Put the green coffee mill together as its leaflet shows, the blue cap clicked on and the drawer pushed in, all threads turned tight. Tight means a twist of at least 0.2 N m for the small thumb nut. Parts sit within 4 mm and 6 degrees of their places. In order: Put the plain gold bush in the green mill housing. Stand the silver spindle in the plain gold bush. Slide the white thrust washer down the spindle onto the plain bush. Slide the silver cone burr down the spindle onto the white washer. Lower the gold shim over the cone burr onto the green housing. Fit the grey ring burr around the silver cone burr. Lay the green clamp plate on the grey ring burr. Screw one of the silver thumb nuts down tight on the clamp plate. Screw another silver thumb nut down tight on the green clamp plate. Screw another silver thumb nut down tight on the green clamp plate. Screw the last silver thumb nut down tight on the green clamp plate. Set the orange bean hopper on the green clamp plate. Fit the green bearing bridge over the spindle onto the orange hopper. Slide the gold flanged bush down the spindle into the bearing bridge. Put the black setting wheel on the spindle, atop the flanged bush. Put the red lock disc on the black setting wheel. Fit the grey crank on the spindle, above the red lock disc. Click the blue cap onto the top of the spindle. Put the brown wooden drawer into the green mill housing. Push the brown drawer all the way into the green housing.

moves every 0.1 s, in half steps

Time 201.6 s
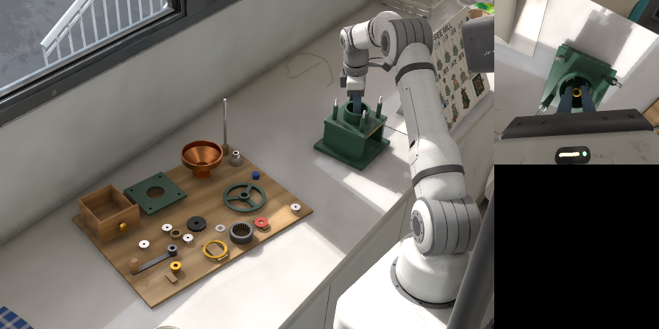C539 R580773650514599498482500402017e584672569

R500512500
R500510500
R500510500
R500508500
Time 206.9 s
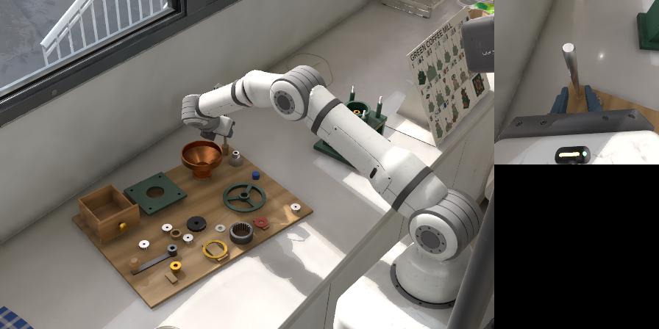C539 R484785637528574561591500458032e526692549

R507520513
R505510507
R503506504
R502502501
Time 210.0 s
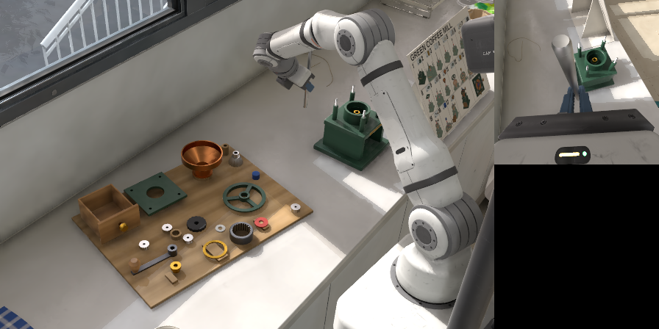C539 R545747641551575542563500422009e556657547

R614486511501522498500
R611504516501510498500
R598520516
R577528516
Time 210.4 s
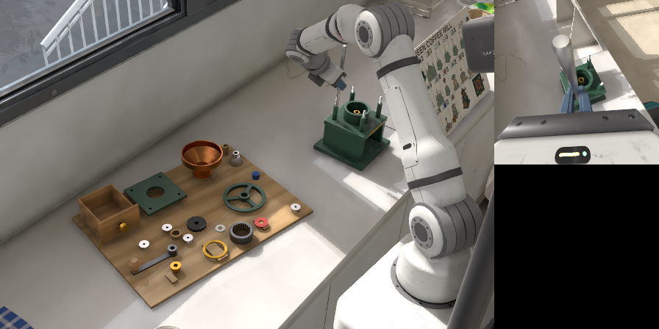C539 R567748644555574539557500418009e566654550

R552526512
R532518508
R516510504
R510506503
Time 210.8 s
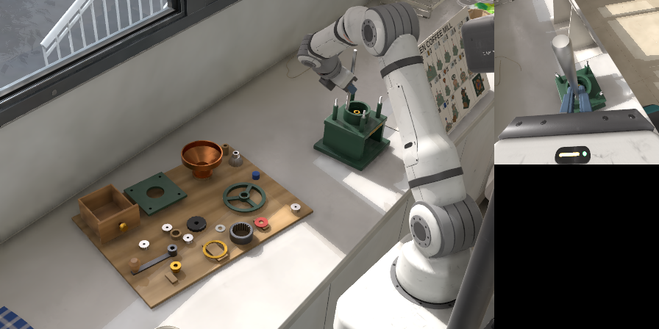C539 R573752646555574539557500418009e569655552

hold
hold
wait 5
R502500501
R505500503
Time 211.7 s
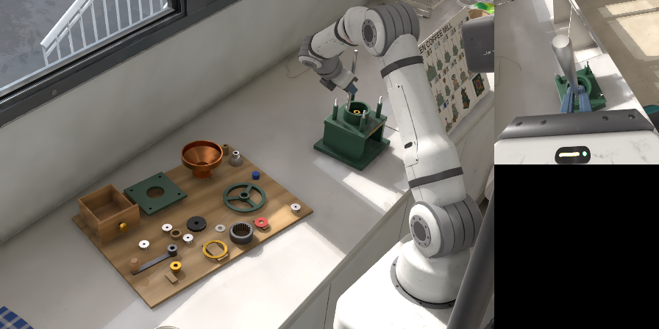C539 R574752646555574539557500418009e569655553

R509500505
R511500506
R511502506
R511502506
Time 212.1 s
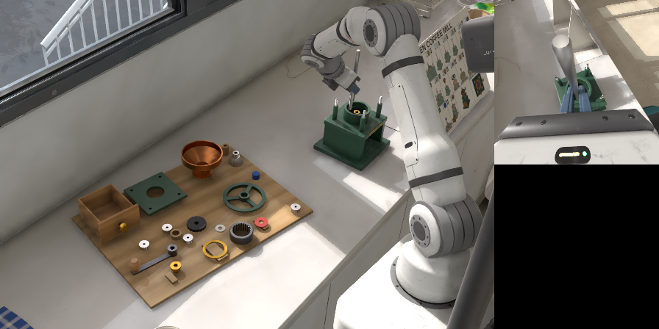C539 R576753647555574539557500418009e570656553

R511502506
R511500506
R511500506
R511502506
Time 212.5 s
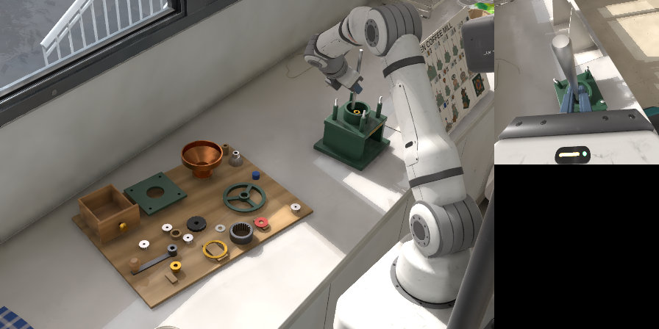C539 R578753649555574539557500418009e571656554

R509504505
R507506504
R507508504
R507508504
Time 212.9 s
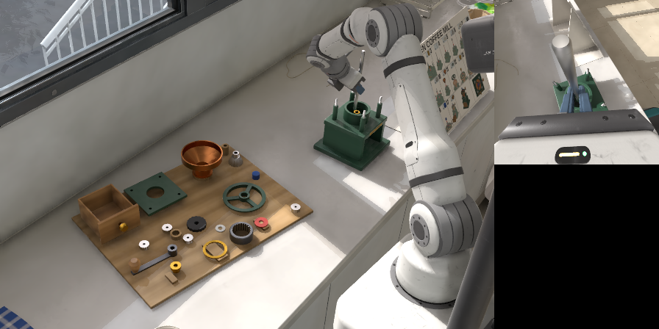C539 R579755650555574539557500418009e572657555

R507506504
R506506506
R507508504
R504510502
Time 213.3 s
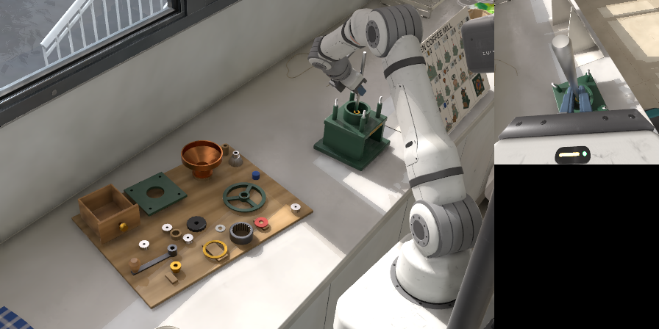C539 R581757651555574539557500418009e572658556

R500510500
R500510500
R501510498
R501512498
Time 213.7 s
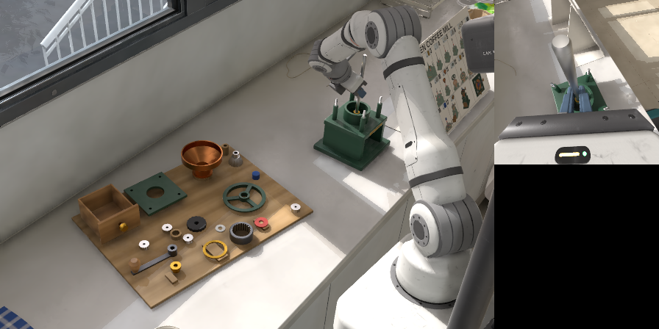C539 R581759651555574539557500418009e572659557

R498512499
R498512499
R498512499
R498510499
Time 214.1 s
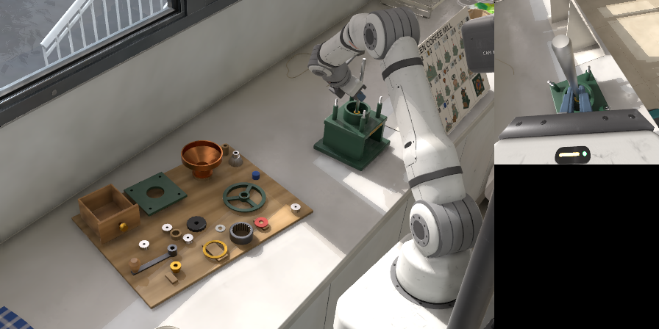C539 R581762651555574539557500418009e572661558

R498510499
R498510499
hold
R500498500500500500500
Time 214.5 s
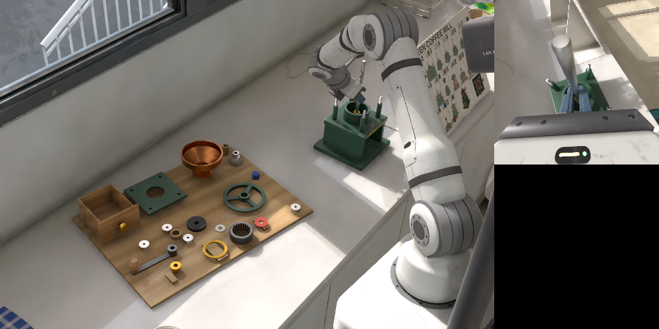C539 R581763651555574539557500418009e572662559

hold
hold
hold
hold
R498500499
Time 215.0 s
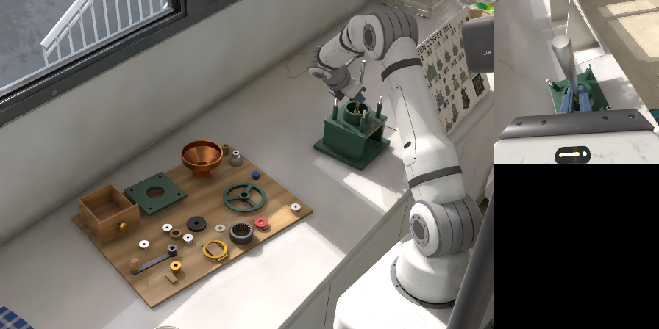C539 R581763651555574539557500418009e572661559

R498500499499500502515
hold
hold
hold
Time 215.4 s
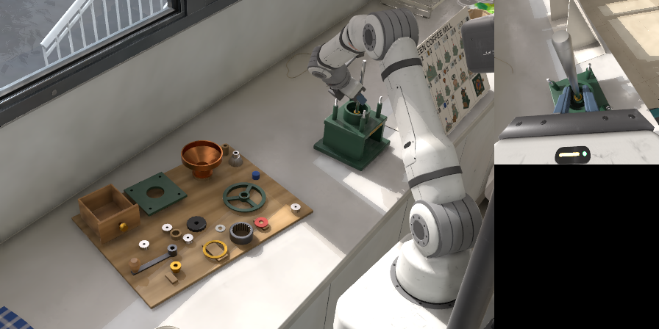C539 R581763651555574539557500418024e572661559

hold
R496492495
R488482489
R474464481
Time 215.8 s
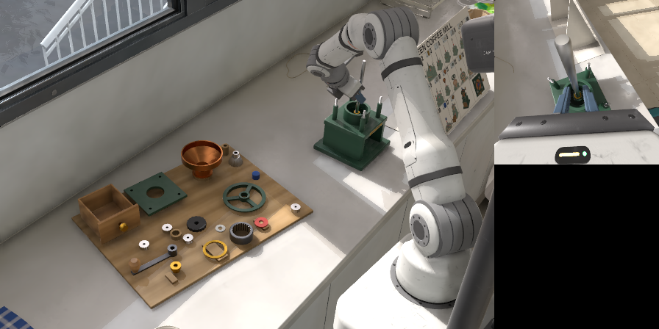C539 R579761649555574539557500418024e571660558

R460448472
R445442459
R433446446500502500518
R426472435500508500500
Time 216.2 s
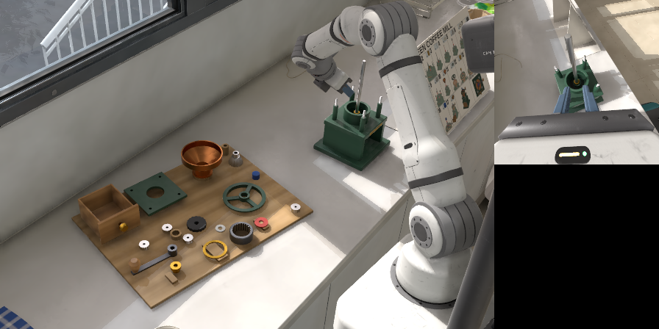C539 R567749640555574538557501418024e568653550

R425502428500516500500
R426524426498520499500
R426532426498520499500
R427534425500518500500
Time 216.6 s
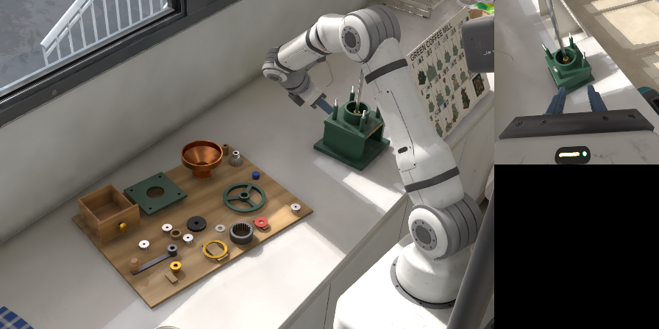C539 R551754625560574530545500411042e558654545

R425534424500518500500
R425534424500518500500
R426534426499518502500
R426534426499518502500
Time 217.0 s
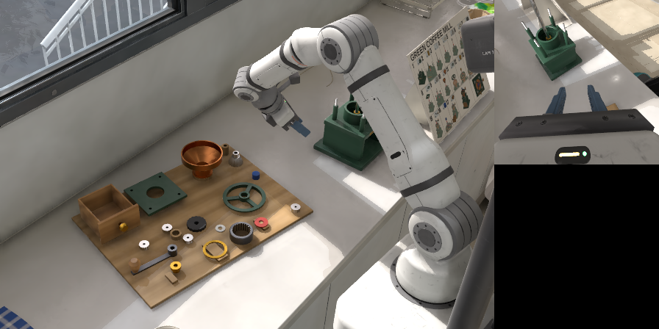C539 R535761609563574523533500406042e547658542

R427534425500518500500
R425534424500518500500
R424532425500518500500
R427532425497518501500
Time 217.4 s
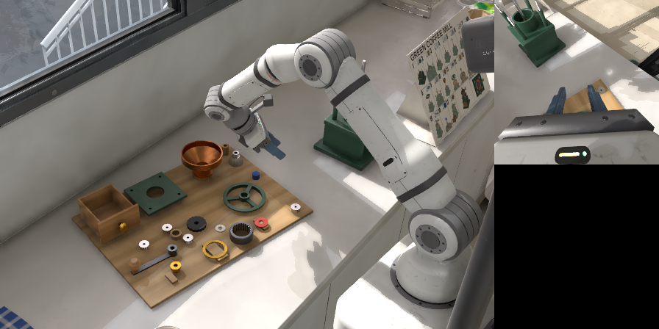C539 R519768593566574515521501402042e536664538

R427534425499518502500
R426534426500518500500
R424534425500518500500
R424534425499520502500
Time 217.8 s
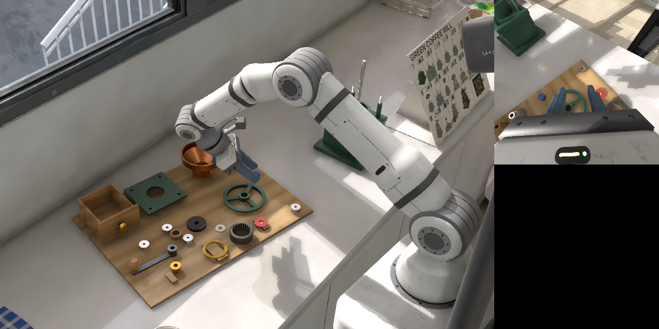C539 R503776577567574506508501400042e526672534

R427536425499520502500
R431546429500518500500
R436558437500514500500
R449564450
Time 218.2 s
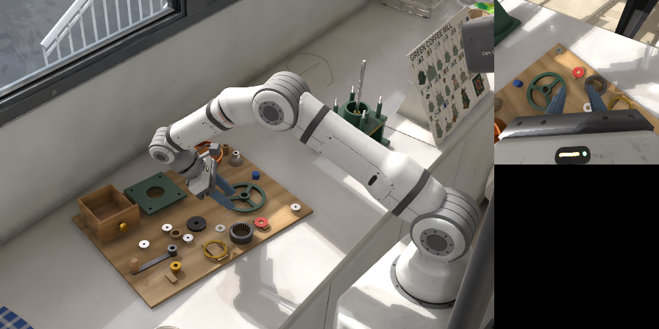C539 R489786563567574498497501400042e516684529

R464562465499504502500
R479548480
R488532489
R494518494
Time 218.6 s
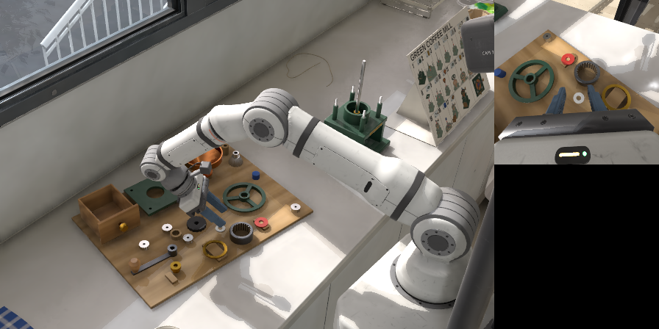C539 R485795559567574497495500400042e511693528

R498510499
R500504500
hold
hold
hold
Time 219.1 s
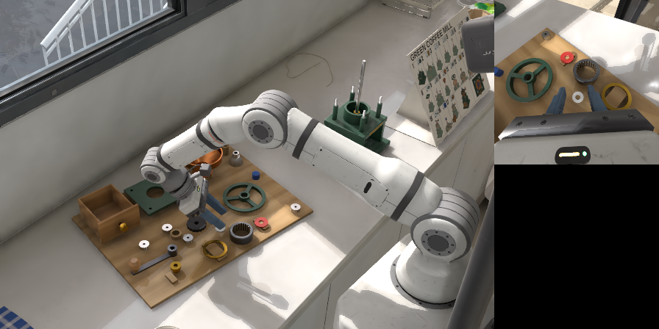C539 R485796559567574497495500400042e511694528

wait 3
R500508500
R500516500
R500524500
R500528500
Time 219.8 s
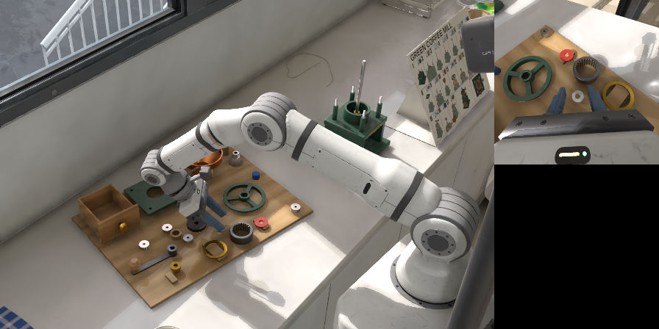C539 R485799559567574497495500400042e510696528

R501524498
R501516498
R500508500
R500504500
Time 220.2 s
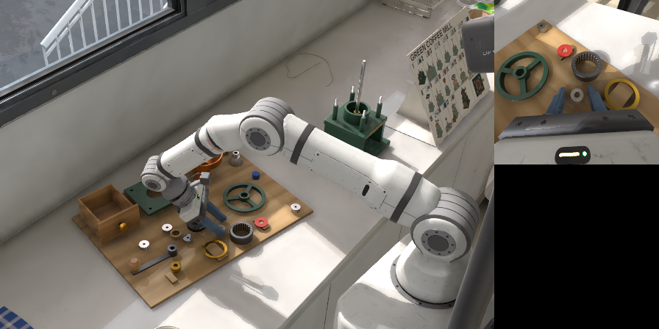C539 R485803558567574497495500400042e509699528

hold
R502504501500500500460
R502504501500500500460
R502504501500500500460
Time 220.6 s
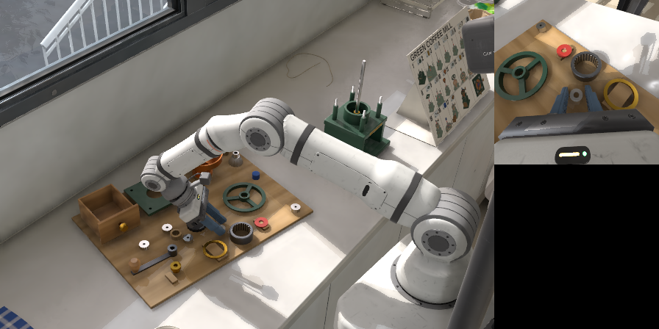C539 R485803558567574497495499400027e509699528

hold
hold
hold
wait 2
R502492501
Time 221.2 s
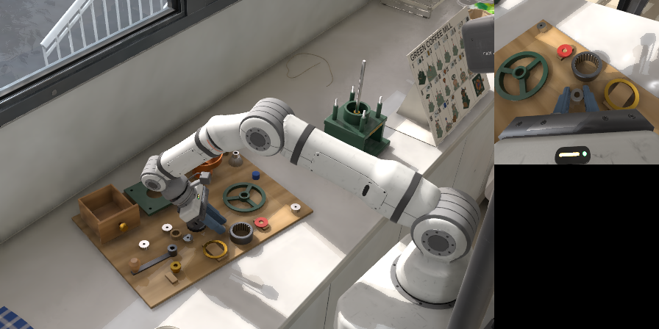C539 R485803558567574496495499400024e509699528

R501476503
R507446508
R518426514500498500500
R536422535500494500500
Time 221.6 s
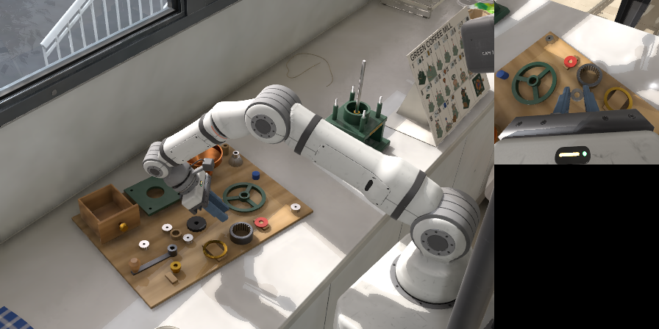C539 R487791561567575498497500400024e512691528

R555428554500488500500
R564434566501486498500
R568434568501486498500
R568436568501486498500
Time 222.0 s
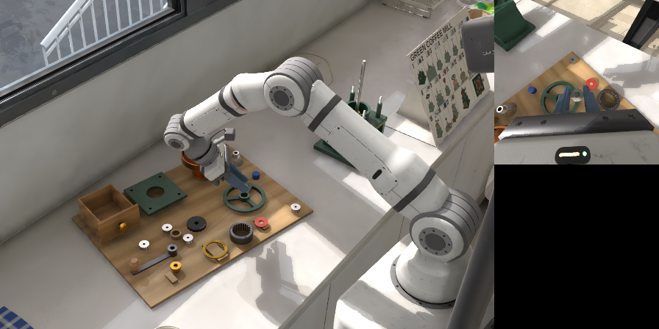C539 R501777575567574504506500400024e521677532

R568436568500486500500
R568438568500486500500
R567438570500488500500
R568436568501488498500
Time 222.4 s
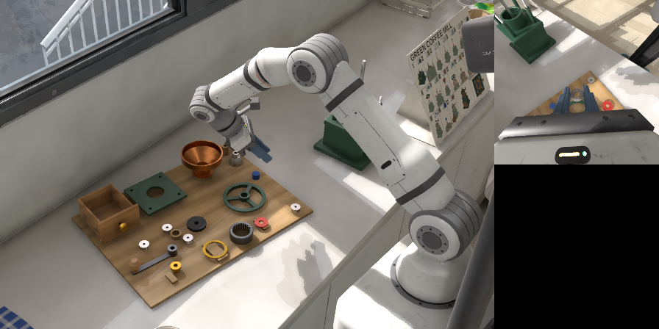C539 R515764589566575510515500401024e533666535

R568436568501486498500
R566438567501486498500
R566438567500486500500
R567438570500488500500
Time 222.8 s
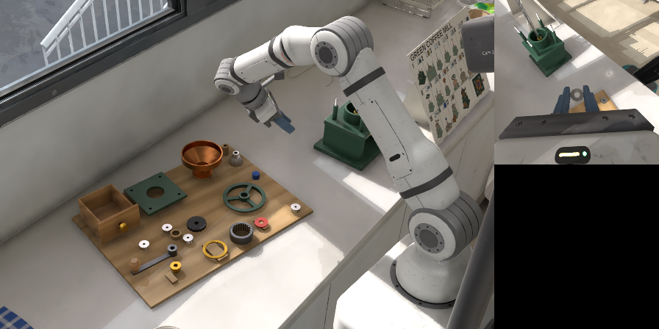C539 R529751603564575517525500403024e544657537

R568436568500488500500
R568436568501486498500
R566436567501486498500
R566438567500486500500
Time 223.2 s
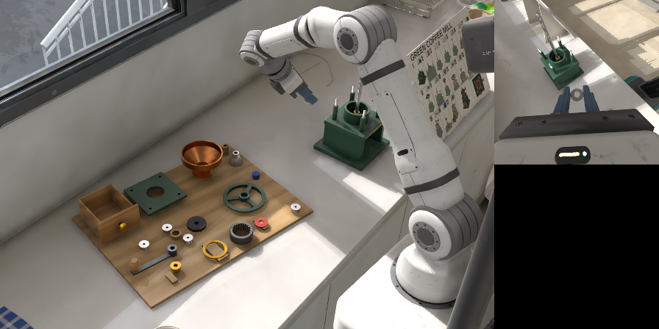C539 R543738618563574523534500406024e555651539

R567438570500486500500
R569440571501484498500
R571446572503482499500
R575460572502486501500
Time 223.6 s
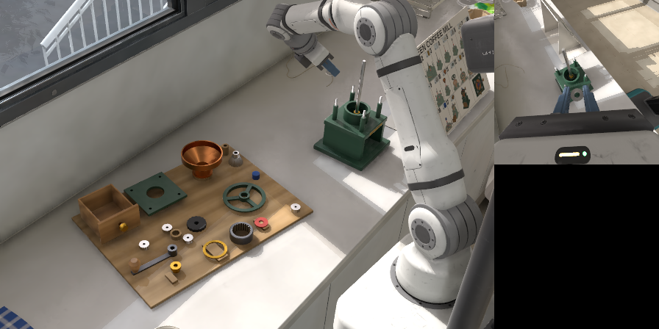C539 R558726633560574530545500411024e564647540

R580476570
R574494565
R564506555
R545510538501500498500
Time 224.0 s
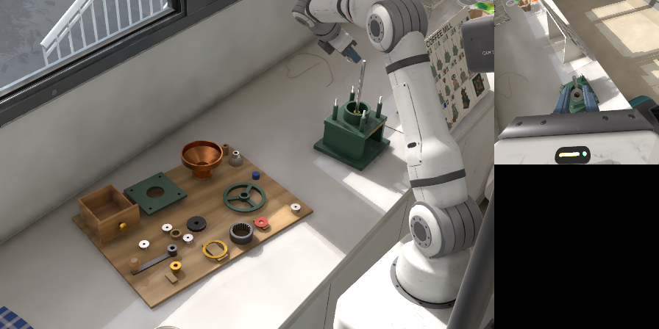C539 R573725645559575531546500411024e571649546

R531510523
R516506513
R506504506
R502502501
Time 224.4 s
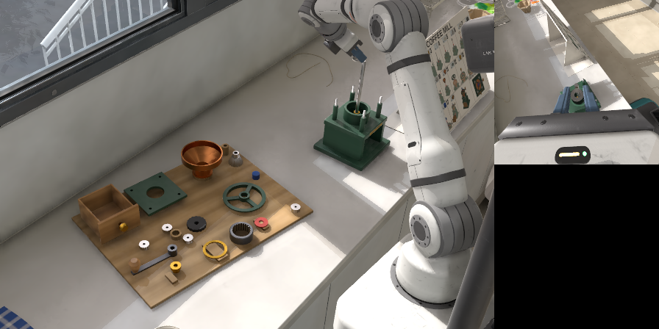C539 R576727648559574531546500411024e572650548

hold
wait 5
R504500502
R507500504
R511502506
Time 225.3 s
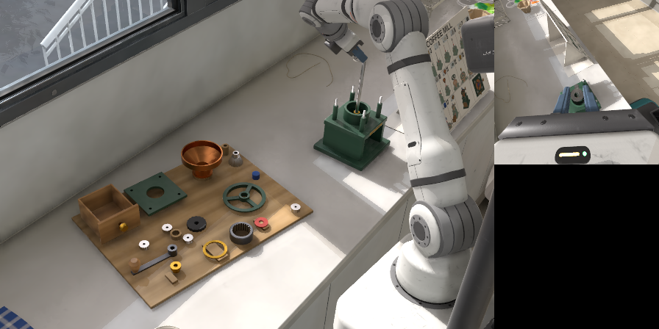C539 R577727648559574531546500411024e572651548

R512502504
R512502504
R511502506
R511504506
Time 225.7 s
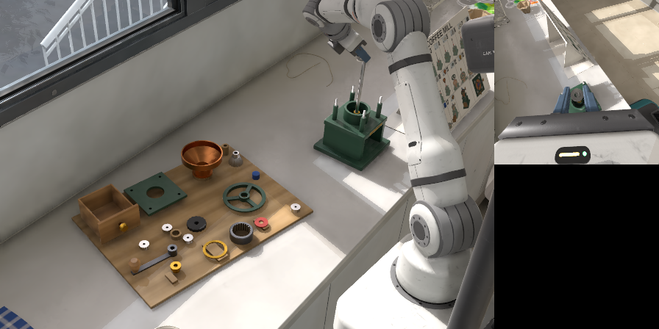C539 R579727650559574531546500411024e573651549

R509504505
R509502505
R511500506
R511502506
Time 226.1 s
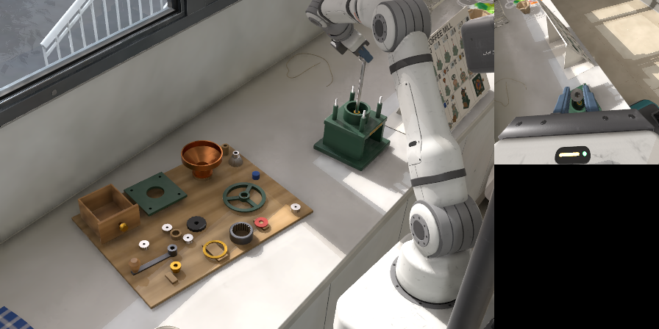C539 R581728651559574531546500411024e574651550

R505506503
R502510501
R500512500
R500510500
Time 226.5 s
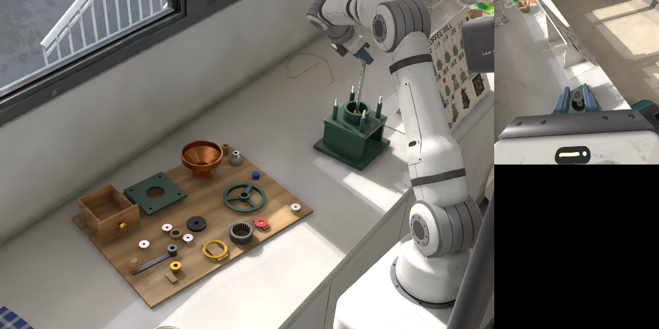C539 R581730651559574531546500411024e574652551

R501508498
hold
R500504500
hold
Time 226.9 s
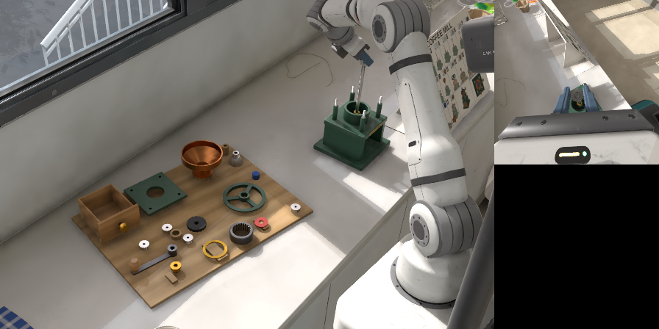C539 R581731651559574531546500411024e574652551

hold
hold
R501512498
R501528498
R502552501
